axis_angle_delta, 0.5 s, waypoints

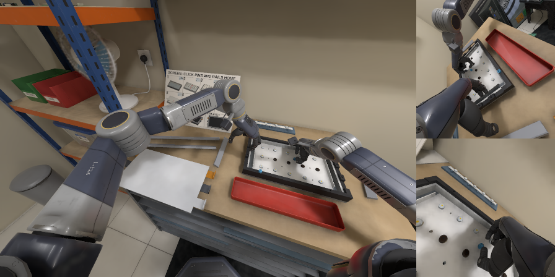R 499 -409 33, 7 -3 -100, 93 -35 7, 9, tips 17 30 107, 18 64 108, 6 43 74, -10 40 66, -22 39 60. L 514 -153 109, 19 12 -98, 29 94 17, 70, tips 14 -4 125, 23 -89 125, 6 -89 125, -10 -40 66, -22 -39 60. Base. Camera 117 -5 512, 73 -2 -68, -3 -100 0

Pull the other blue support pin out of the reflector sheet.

right position: 0.0 0.0 -2.5; rotation: 0.14 0.14 -0.98 0.5; gripper: 0.9; thumb: 0.0 0.0 0.0; index: 0.0 0.0 0.0; middle: 0.0 0.0 0.0; ring: 0.0 0.1 -0.1; little: 0.0 0.0 0.0
left position: 0.0 0.0 0.0; thumb: 0.0 0.0 0.0; index: 0.0 0.0 0.0; middle: 0.0 0.0 0.0; ring: 0.0 0.0 0.0; little: 0.0 0.0 0.0
base: 0.0 0.0 0.0
